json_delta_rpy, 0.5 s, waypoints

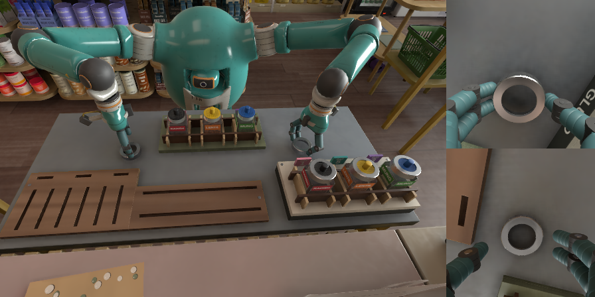R 455 -259 51, 0 1 -100, -95 -32 0, 78, tips 0 -48 145, 12 47 147, -12 47 147. L 477 294 27, 0 -1 -100, 95 33 0, 54, tips 0 35 145, 12 -36 146, -12 -36 146. Base. Camera 941 -35 595, -63 9 -77, 10 99 4

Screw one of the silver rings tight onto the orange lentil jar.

{"right": {"position": {"x": -0.1, "y": -0.1, "z": 0.3}, "thumb": {"thumb_x": 0.0, "thumb_y": 0.4, "thumb_z": -0.3}, "index": {"index_x": 0.0, "index_y": -0.2, "index_z": -0.1}, "middle": {"middle_x": 0.0, "middle_y": -0.5, "middle_z": 0.0}}, "left": {"position": {"x": -10.4, "y": -38.6, "z": 90.1}, "rotation": {"roll": -0.8, "pitch": -0.3, "yaw": 0.0}, "grip": 0.31, "thumb": {"thumb_x": 0.0, "thumb_y": -22.6, "thumb_z": -5.8}, "index": {"index_x": 0.0, "index_y": 18.8, "index_z": -2.9}, "middle": {"middle_x": 0.0, "middle_y": 18.9, "middle_z": -2.9}}}
